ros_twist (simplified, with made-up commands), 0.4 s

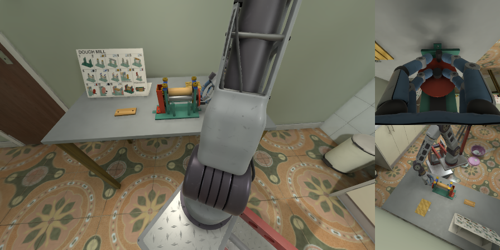R 578 -380 82, 38 35 -85, -69 73 -1, 17, tips 19 -17 147, 18 16 147, -18 17 147, -18 -18 147. Base. Head -51 47. Camera 291 128 480, 43 -53 -73, -78 -62 0

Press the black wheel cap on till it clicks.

twist: {linear: {x: -0.007, y: -0.006, z: 0.001}, angular: {x: 0.00, y: 0.00, z: 0.00}}
gripper: {position: 0.019}
thumb: {thumb_x: 0.000, thumb_y: 0.000, thumb_z: 0.000}
index: {index_x: 0.000, index_y: 0.000, index_z: 0.000}
middle: {middle_x: 0.000, middle_y: 0.000, middle_z: 0.000}
ring: {ring_x: 0.000, ring_y: 0.000, ring_z: -0.002}
cmd_vel: {linear: {x: 0.000, y: 0.000}, angular: {z: 0.000}}
head: {pan: 0.00, tilt: 0.00}
